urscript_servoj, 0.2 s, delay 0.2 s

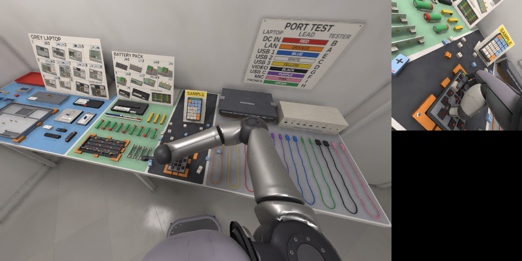R joints 86 17 74 111 -126 -88 119, 416 57 24, -13 6 -99, 94 -32 -14, 12, tips 14 21 90, 15 55 88, 5 37 62, -8 34 55. Torso joints 744. Base. Head -8 52. Camera 123 -12 610, 61 -8 -79, -14 -99 0
servoj([1.5040, 0.3036, 1.2878, 1.9393, -2.2031, -1.5297, 2.0689])
rq_move(216)
set_thumb([0.014, 0.021, 0.090])
set_index([0.015, 0.055, 0.088])
set_middle([0.005, 0.037, 0.062])
set_ring([-0.008, 0.034, 0.055])
set_torso([0.744])
set_base([0.000, 0.000, 0.0000])
set_head([-0.1398, 0.9088])

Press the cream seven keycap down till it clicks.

servoj([1.4944, 0.2988, 1.2807, 1.9271, -2.1975, -1.5189, 2.0626])
rq_move(208)
set_index([0.014, 0.060, 0.093])
set_torso([0.743])
set_base([0.000, 0.000, 0.0003])
